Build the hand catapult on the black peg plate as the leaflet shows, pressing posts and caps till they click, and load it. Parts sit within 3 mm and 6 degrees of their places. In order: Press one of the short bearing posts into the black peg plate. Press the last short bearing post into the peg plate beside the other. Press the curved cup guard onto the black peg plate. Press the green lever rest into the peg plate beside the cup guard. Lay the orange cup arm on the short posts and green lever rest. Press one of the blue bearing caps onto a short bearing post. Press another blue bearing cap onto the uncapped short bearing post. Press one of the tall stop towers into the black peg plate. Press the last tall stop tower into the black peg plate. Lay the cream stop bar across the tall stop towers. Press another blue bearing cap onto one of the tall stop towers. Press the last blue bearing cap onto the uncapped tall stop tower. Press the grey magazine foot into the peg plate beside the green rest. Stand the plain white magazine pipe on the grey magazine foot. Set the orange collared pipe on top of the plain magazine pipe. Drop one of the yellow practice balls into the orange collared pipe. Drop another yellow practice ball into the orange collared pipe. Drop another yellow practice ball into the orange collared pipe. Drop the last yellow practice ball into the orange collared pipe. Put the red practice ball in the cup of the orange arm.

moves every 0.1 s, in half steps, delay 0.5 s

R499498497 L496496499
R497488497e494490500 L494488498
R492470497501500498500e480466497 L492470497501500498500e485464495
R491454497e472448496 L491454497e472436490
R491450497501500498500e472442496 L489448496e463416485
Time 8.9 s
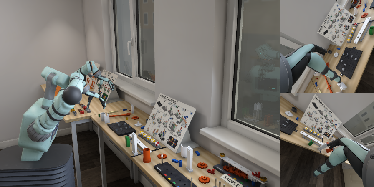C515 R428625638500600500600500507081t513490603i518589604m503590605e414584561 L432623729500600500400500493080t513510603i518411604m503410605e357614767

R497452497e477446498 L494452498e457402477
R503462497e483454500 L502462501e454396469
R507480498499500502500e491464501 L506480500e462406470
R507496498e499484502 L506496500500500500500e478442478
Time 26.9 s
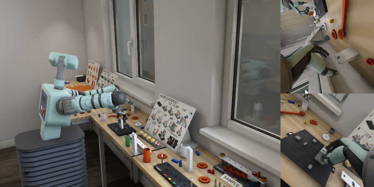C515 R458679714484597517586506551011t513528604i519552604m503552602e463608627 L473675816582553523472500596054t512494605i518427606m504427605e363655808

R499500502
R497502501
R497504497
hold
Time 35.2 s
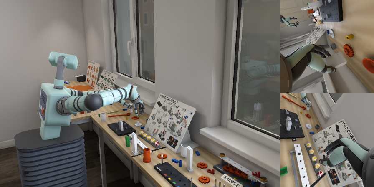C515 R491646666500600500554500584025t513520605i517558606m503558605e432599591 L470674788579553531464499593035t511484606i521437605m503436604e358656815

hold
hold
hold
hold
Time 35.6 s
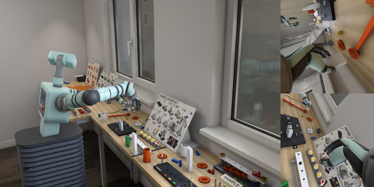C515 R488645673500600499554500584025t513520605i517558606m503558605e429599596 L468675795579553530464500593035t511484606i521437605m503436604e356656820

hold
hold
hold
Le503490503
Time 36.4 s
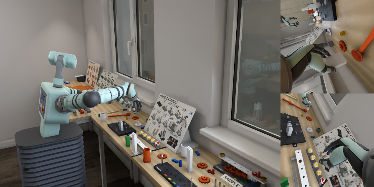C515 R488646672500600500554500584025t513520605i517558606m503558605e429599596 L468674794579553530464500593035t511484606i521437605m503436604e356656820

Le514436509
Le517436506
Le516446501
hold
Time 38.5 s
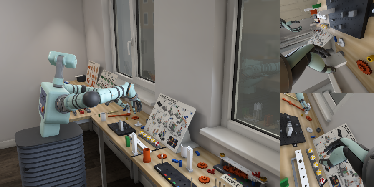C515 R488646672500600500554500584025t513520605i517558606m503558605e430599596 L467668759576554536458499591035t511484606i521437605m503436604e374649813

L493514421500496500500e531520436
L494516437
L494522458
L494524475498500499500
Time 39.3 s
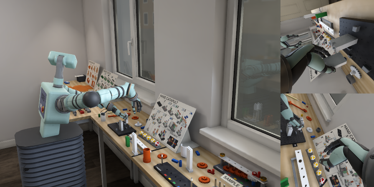C515 R488646672500600500554500584025t513520605i517558606m503558605e430599596 L465674720573555541452499588035t511484606i521437605m503436604e390661785

L497500501
hold
hold
hold
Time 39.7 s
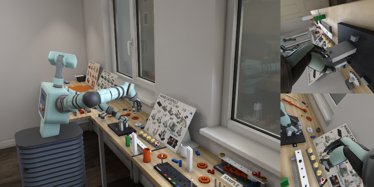C515 R488646672500600500554500584025t513520605i517558606m503558605e430599596 L465679717573555541451499587035t511484606i521437605m503436604e389664784

hold
L497500501499498497500
L497502503496496494500
L495502502494494494500
L495502502496494494500
L496502501497498497500
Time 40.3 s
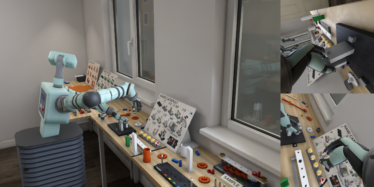C515 R488646672500600500554500584025t513520605i517558606m503558605e430599596 L465679717573555541451499587035t511484606i521437605m503436604e389664784

L496502501
L497500501
L500498500
L500498500
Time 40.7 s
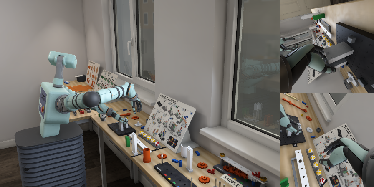C515 R488646672500600500554500584025t513520605i517558606m503558605e430599596 L465681718573554542448503586035t511484606i521437605m503436604e387667783

L499498504
L497502503
L496504499
hold
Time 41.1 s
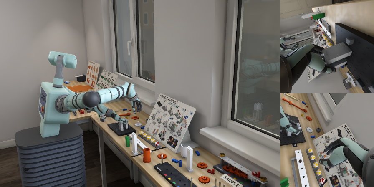C515 R488646672500600500554500584025t513520605i517558606m503558605e430599596 L465681718574553542448505585035t511484606i521437605m503436604e386667783

L497498501
hold
hold
L497500501t503486497i497504499m501500500
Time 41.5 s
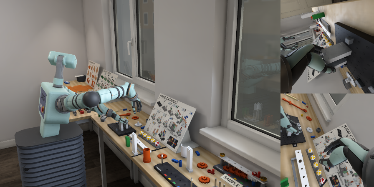C515 R488646672500600500554500584025t513520605i517558606m503558605e430599596 L465682718574554542448505585035t510484606i521437605m503436604e386668783

L497506501t504474493i496512498m501505500
L497508501496500499500t505463486i497519495m501509498
L496510499493500495500t505461484i498524493m500513497
L497518501488500492500t507463485
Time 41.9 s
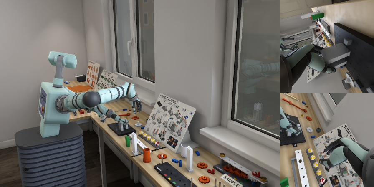C515 R488646672500600500554500584025t513520605i517558606m503558605e430599596 L465683718574553542448505585035t510484606i521437605m503436604e386668783

L499524502484500490500m500514496
L499522502489500496500t510463485i498523494m501513497
L501516503497500501500
L504502501512500508500
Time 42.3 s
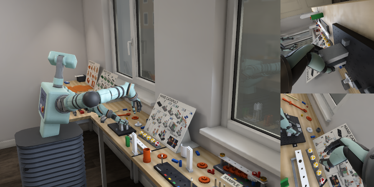C515 R488645672500600500554500584025t513520605i517558606m503558605e430599596 L465684718574553541448507585034t509481605i519436606m504433605e385669784

L504490499521500514500e531468496
L504490499515502512500
hold
Lt507462485m500510498
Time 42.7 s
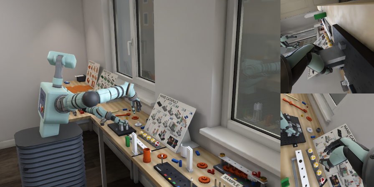C515 R487645672500600500554500584025t513520605i517558606m503558605e430599596 L464686718577552537449517584033t502480604i517436605m503433605e382673784

hold
Lt504470490i500517496m500508498
L500496500t501489498i500506499m500503499
L500494500t500501500i500499500m500499500
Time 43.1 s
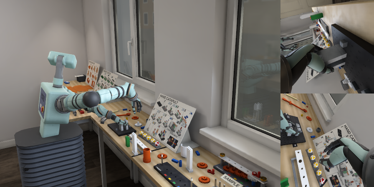C515 R488646672500600500554500584025t513520605i517558606m503558605e430599596 L464685718574554541448505586034t508482605i517436605m504435605e386668784

Lt500501500i499499500
Lt500501500i499498500m500498500
Lt500501500i500497500m500497500
Lt501505499i500494500m500494500
L499492497t503513498i500490500m500489500
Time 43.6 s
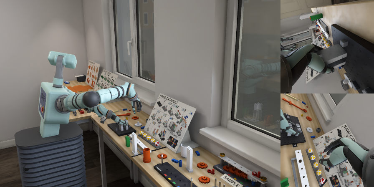C515 R488646672500600500554500584025t513520605i517558606m503558605e430599596 L465685718573554541448505586036t508484605i518436605m504434605e386668784

L501484498t504511499i500492500m500491500
L498458499t503506500i500497500m500496500
L497432501500498500500i500501500m500501500
L501416504496496505500t501498500m500503500
L503414510492492512500m500504500
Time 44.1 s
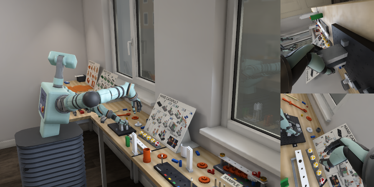C515 R488646672500600500554500584025t513520605i517558606m503558605e430599596 L465684718573554542448505586044t508487605i518431605m504430605e386668783

L507430517489488519500
L508448520485484524500e525464490
L507462522483484526500e524456498
L509470522483484524500e521452507
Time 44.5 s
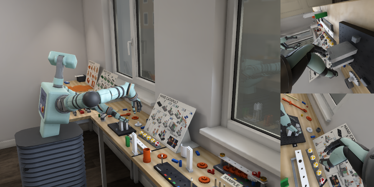C515 R488646672500600500554500584025t513520605i517558606m503558605e430599596 L465674718573555542448505585058t512496605i517426606m504424605e390663783

L509472522481484523500e516462503
L507476523479484523500
L507480523479482523500
L509482524479484523500
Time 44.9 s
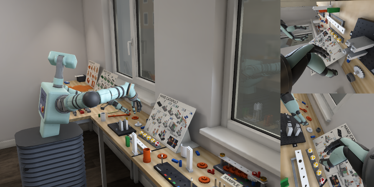C515 R488646672500600500554500584025t513520605i517558606m503558605e430599596 L467661721559569542439504579054t512494604i517427606m504427605e395655781

L509484524478484522500
L509484524478484520500
L509488524476484519500
L507492523476484519500
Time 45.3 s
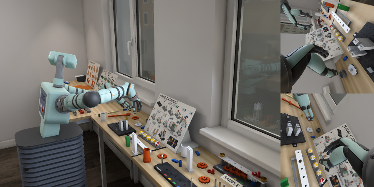C515 R488646672500600500554500584025t513520605i517558606m503558605e430599596 L468656726540584536429503570054t512494604i517427606m504427605e398648782

L507494523477484517500
L509496524475484517500
L507504523476484515500
L504512520482488511500
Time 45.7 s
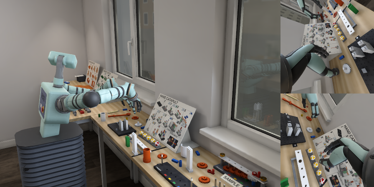C515 R488646672500600500554500584025t513520605i517558606m503558605e430599596 L470654731520595525420501561054t512494604i517427606m504427605e399645782

L502508513489492507500
hold
hold
hold
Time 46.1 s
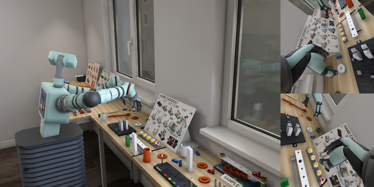C515 R488646672500600500554500584025t513520605i517558606m503558605e430599596 L472654735504600508414500550054t512494604i517427606m504427605e399644783

Le499488510
Le498462531
Le496440541
L496496501e495430539
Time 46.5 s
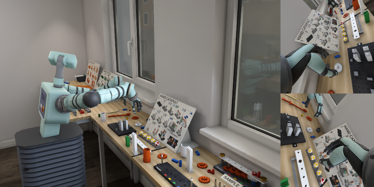C515 R488646672500600500554500584025t513520605i517558606m503558605e429599596 L473656737499600500411499546054t512494604i517427606m504427605e398645784

L496496501498502499500e495426532
L497496501e494424523
Le495424513
Le496430505
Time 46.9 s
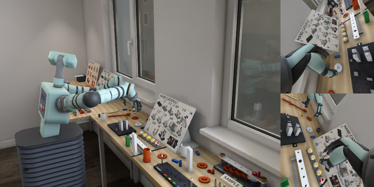C515 R488646672500600500554500584025t513520605i517558606m503558605e430599596 L473656737500600501411499546054t512494604i517427606m504427605e398637790

hold
hold
hold
hold
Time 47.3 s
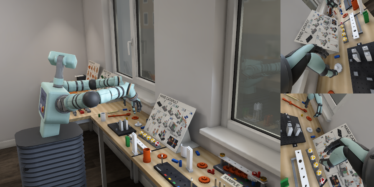C515 R488645672500600500554500584025t513520605i517558606m503558605e429599596 L473656737500600501411500546054t512494604i517427606m504427605e396620795

B500497500
B501491500
B502484500
B502477500
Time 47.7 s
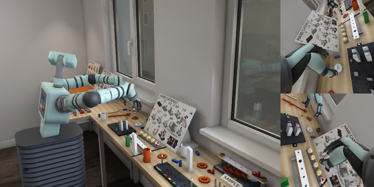C515 R488646672500600500554500584025t513520605i517558606m503558605e430599596 L473656737500600500411500546054t512494604i517427606m504427605e396616796

L501498496 B503470500
B504464499
B504458499
B504452500
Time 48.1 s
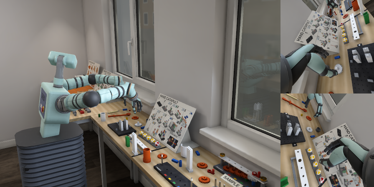C515 R490645670500600499554500584025t513520605i517558606m503558605e432599592 L474656735500600500411500547054t512494604i517427606m504427605e398616792

B505448500
B506443499
B506439499
B506436500
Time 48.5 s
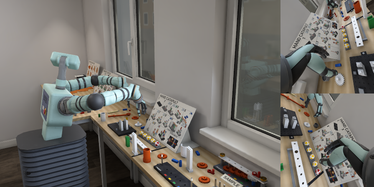C515 R499645656500600499554500584025t513520605i517558606m503558605e440599579 L483656721500600500412500547054t512494604i517427606m504427605e407616779

B507434500
B507432499
B507430499
B507430500
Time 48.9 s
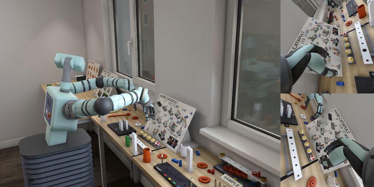C515 R512645634500600500554500584025t513520605i517558606m503558605e454599557 L497656699500600500412500547054t512494604i517427606m504427605e420616758

B506431500
B506432499
B507433499
B507436499
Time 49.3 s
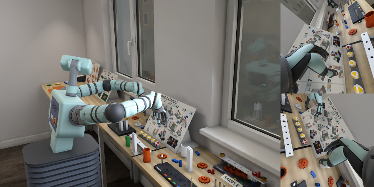C515 R529646608500600500554500584025t513520605i517558606m503558605e470599532 L514656673500600500412500547054t512494604i517427606m504427605e437616732

B506439499
B505443500
B505447500
B505452499
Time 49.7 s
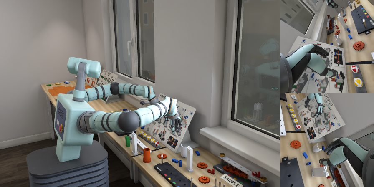C515 R546645582500600500554500584025t513520605i517558606m503558605e487599506 L531656647500600500412500547054t512494604i517427606m504427605e454616706

B504458500
B503464500
B503470500
B503477500
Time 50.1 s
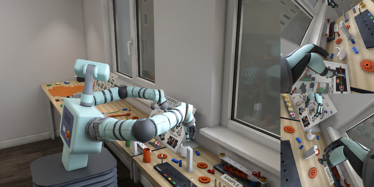C515 R560646559500600500554500584025t513520605i517558606m503558605e501599484 L545656625500600500412500547054t512494604i517427606m504427605e468616684

B502483500
B501490500
hold
hold
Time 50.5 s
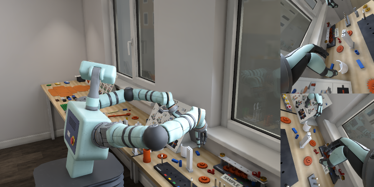C515 R569646545500600500554500584025t513520605i517558606m503558605e510599470 L554656611500600500412500547054t512494604i517427606m504427605e477616670

L494488504500490500500t500499500m500501500
L497484501500480500500t500493500i500506500m500507500
L498490499500474500500t500488500i500511500m500512500
L497500501500468500500t500488500i500511500m500512500
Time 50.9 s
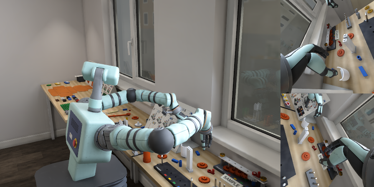C515 R572646541500600500554500584025t513520605i517558606m503558605e512599465 L557656606500600500412500547054t512494604i517427606m504427605e480616666

L497502503501464498500t500489500i500512500m500512500
L496504505501464498500t500490500i500512500m500510500
L494506504500466500500t500492500i500506500m499505500
L494508504500464500500t500497500i500505500m499504500
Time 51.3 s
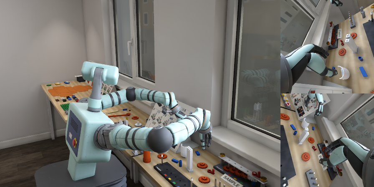C515 R571646541500600500554500584025t513520605i517558606m503558605e512599465 L556654607499600500406499535044t512489604i517432606m504433605e480613666

L497508503500464500500t500501500m500501500
L497508503500464500500t501493498i500508498m500504499
L497510503500464500500t500498500i500501500m500501500
L497512503500466500500t501493498i500504498m500502499
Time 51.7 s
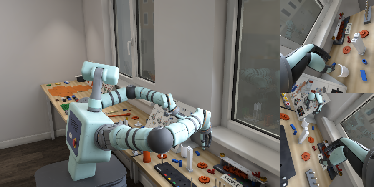C515 R571646541500600500554500584025t513520605i517558606m503558605e512599465 L556656608500600500400500509019t513477605i517445606m504445605e480609664

L494514504501466498500t500501501i500497501m500499501
L494514504501464498500m500499500
L497516503500464500500
L497522503500466500500
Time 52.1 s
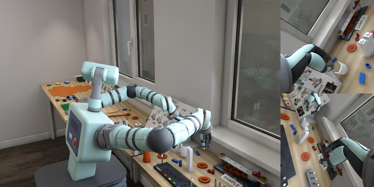C515 R571646541500600500554500584025t513520605i517558606m503558605e512599465 L556659609500600500402500480011t513473604i517450605m503448605e482606659

L497530503500466500500
L495538502500468500500
L495540502502480501500
L497534503500492500500
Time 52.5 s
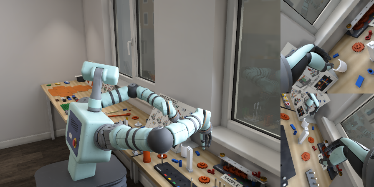C515 R571646541500600500554500584025t513520605i517558606m503558605e512599465 L556663609500600500411500454013t513474605i517448606m503447605e484605654

L497518501
L497504501501500498500
hold
hold
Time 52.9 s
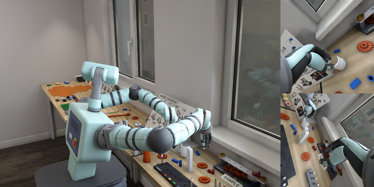C515 R571646541500600500554500584025t513520605i517558606m503558605e512599466 L556671610500600500423500436014t513474605i517447606m503447605e487608648

hold
hold
L495512502
L494526504
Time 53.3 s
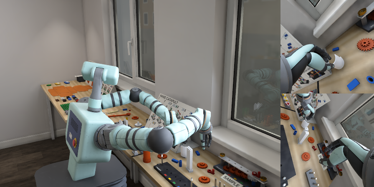C515 R571646541500600500554500584025t513520605i517558606m503558605e512599465 L556674610500600500424500435014t513474605i517447606m503447605e487610648

L497530503
L497530501
L497522501
L497514501500498500500
hold
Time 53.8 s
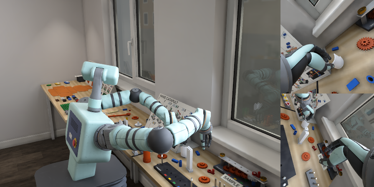C515 R571646541500600500554500584025t513520605i517558606m503558605e512599465 L556677610500600500424500435014t513474605i517447606m503447605e488612648

hold
hold
Lt500494500i500506500m500504501
hold
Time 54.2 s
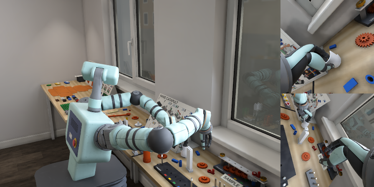C515 R571646541500600500554500584025t513520605i517558606m503558605e512599465 L556683610500600500424500435014t513474605i517447606m503447605e488616647

Lt500494500i500507500m500505500
Lt500494499i500507499m500506499
Lt500495499m500506499
Lt500499500i500502500m500506500
Lt500495498i500504498m500501499
